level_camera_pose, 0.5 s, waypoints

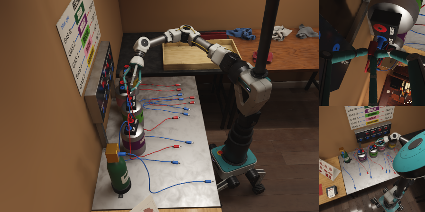R -195 896 1042, -27 53 -80, 93 -8 -36, 10, tips 0 -16 199, 7 8 197, -4 6 197. Base. Camera 1181, -2 70 71, 100 2 0
R451724511473553420593492464010t500500500i500500500m500500500 B500500500

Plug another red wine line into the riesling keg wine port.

R451724510473553420593492463000t500513496i491490496m507491496
